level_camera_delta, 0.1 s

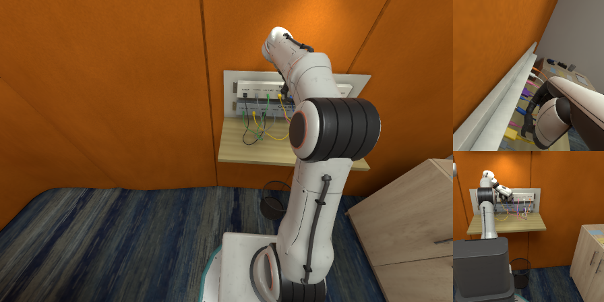R 314 387 661, 3 98 21, 99 0 -14, 0, tips 24 56 155, 26 76 157, 9 64 89, -15 61 80, -31 59 73. Base. Camera 1418, 0 74 67, 100 0 0

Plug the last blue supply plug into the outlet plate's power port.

R500495501503500500500t502509495i502492495m499500501r500500500l500499500 B500500500
